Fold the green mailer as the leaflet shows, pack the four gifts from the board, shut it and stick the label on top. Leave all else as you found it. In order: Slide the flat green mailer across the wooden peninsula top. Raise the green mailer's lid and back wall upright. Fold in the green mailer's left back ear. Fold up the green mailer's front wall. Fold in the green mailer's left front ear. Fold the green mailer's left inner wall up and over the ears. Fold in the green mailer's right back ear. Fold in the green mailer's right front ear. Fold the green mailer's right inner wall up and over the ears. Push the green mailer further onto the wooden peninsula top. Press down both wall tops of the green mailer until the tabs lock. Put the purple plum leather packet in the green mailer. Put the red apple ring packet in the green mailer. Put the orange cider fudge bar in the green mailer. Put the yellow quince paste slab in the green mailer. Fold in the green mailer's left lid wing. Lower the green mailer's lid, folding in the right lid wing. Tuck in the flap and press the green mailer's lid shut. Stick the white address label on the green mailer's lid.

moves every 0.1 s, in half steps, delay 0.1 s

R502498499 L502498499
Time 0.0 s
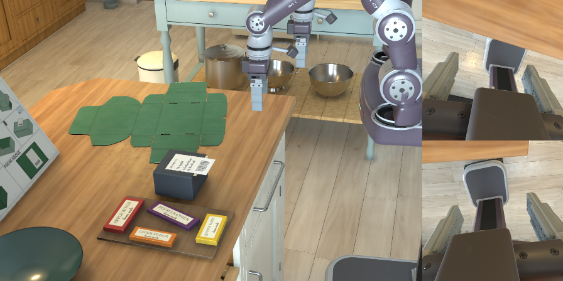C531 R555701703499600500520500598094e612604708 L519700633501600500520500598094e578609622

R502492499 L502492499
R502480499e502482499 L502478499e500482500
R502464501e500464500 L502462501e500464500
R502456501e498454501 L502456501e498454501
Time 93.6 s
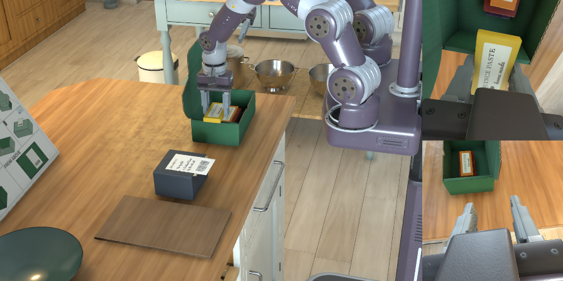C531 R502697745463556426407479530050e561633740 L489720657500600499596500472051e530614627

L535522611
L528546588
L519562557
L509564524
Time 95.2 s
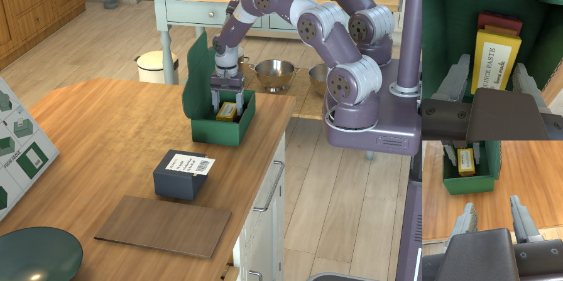C531 R502697745463556426407479530050e561633740 L497735683500600500596500472064e530629645

L495408476
L486416439
R497496490499500498500 L477452401500500500494
R465492460492498486500 L468480378
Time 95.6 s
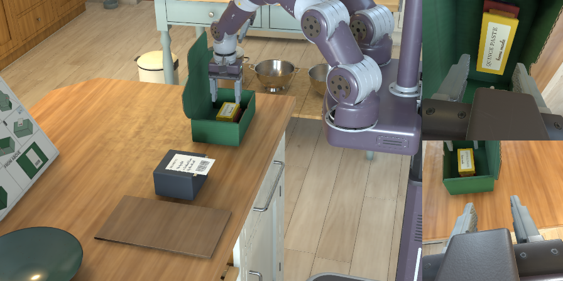C531 R502697745463556426407479530050e561633740 L496722678499600500596501472064e533619638

R432486426483494472500 L464490373501500502491
R420492401481494470500 L459490377506500515500
R433498393486496479500 L457488390515500529495
R461502411493500490500 L465488418517500537500
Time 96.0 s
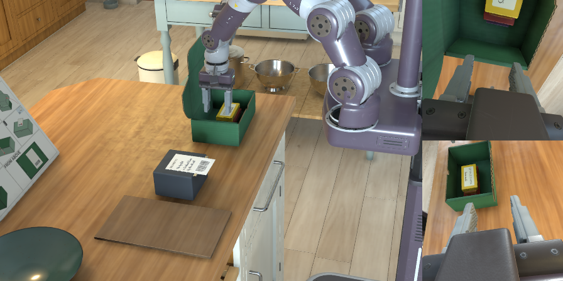C531 R490696733474553419404497528050e551638735 L488719654496600503596505473053e531612624

R480502433 L475488445513500538500
R489506449 L478488463511500538500
R488508451498500501500 L476488468513500538500
R488508460 L479492473513500530500
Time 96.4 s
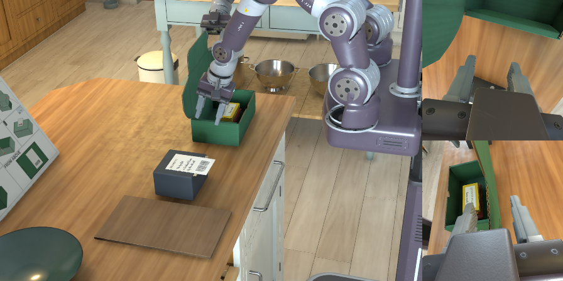C531 R484697717477552418404502528050e546637728 L482717641470594514591532474048e536606614

R495504476 Le523514481
R500498492e499496498 L497496490502500506500e521516487
Re498496501 L501496496501500502497e520516490
R498502480 L486494479505498525500e507508488
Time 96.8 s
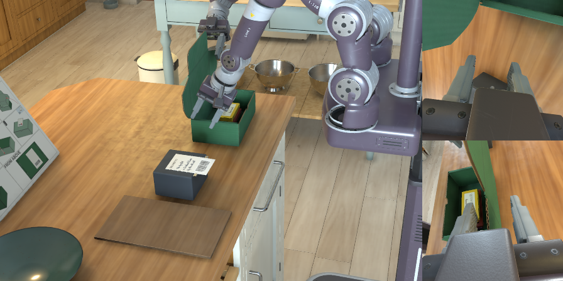C531 R482698712477551417404503528050e545636725 L479716637458589519586546477048e539607610

R490506453 L462486451513498559496e490512482
R490508451 L443480440521504558500
R494502473 L436474459531518533500
L435474486533528505496
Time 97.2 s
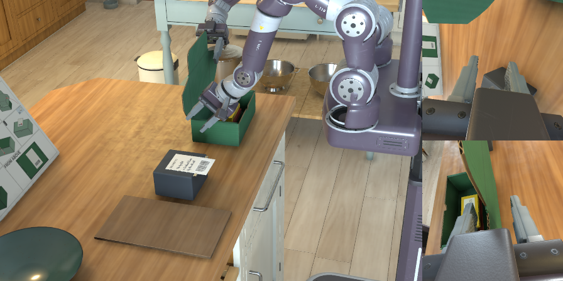C531 R480699705477551417404503528050e543634722 L472714630435571527569570481041e538610606

L441476505533534484500
L446478514531538472500
R502498501500500500460 L449480519535542463496
R504498499500500500460 L452480529539542449500
